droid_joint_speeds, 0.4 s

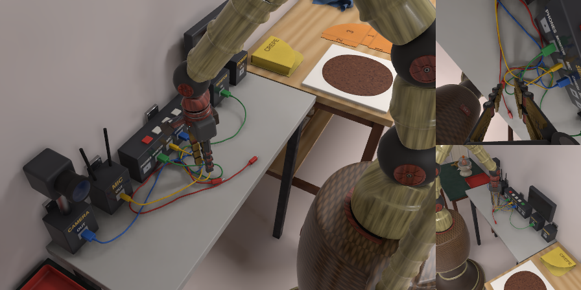R joints -9 11 28 109 -7 36 134, 486 55 82, -5 -8 -100, 87 -49 0, 28. Torso joints 225. Base. Camera 49 683 910, 38 -60 -71, -85 -53 0

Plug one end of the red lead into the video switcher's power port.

[0.02, -0.01, 0.06, 0.06, 0.02, -0.09, 0.30, 0.79, 0.000, 0.000, 0.000, 0.000]
